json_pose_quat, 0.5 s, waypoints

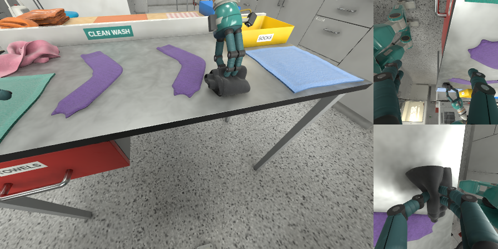R 496 -224 846, -48 -3 -88, -88 -5 48, 15, tips 0 -20 145, 12 12 147, -12 13 147. L 362 240 902, 0 -58 -81, 100 0 0, 126, tips 0 75 145, 12 -74 147, -12 -74 147. Base. Head -15 50. Camera 182 -20 1034, 62 -17 -77, -26 -97 0
{"right": {"position": [0.496, -0.224, 0.846], "rotation": [0.180, 0.706, -0.664, -0.169], "gripper": 0.015, "thumb": [0.000, -0.020, 0.145], "index": [0.012, 0.012, 0.147], "middle": [-0.012, 0.013, 0.147]}, "left": {"position": [0.362, 0.240, 0.902], "rotation": [0.214, 0.674, 0.673, -0.217], "gripper": 0.126, "thumb": [0.000, 0.075, 0.145], "index": [0.012, -0.074, 0.147], "middle": [-0.012, -0.074, 0.147]}, "base": [0.000, 0.000, 0.000], "head": [-0.260, 0.873]}

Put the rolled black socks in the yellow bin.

{"right": {"position": [0.508, -0.223, 0.848], "rotation": [0.116, 0.719, -0.677, -0.104], "gripper": 0.036, "thumb": [0.000, -0.027, 0.145], "index": [0.012, 0.026, 0.147], "middle": [-0.012, 0.026, 0.147]}, "head": [-0.260, 0.871]}
